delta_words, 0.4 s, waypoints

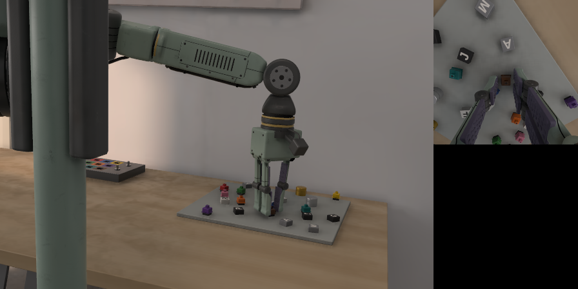R 122 273 911, 0 100 0, -89 0 -46, 25. Base. Camera 1027, 1 18 98, 100 -6 0

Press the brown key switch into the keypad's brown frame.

R left 1 close 25 B500500500
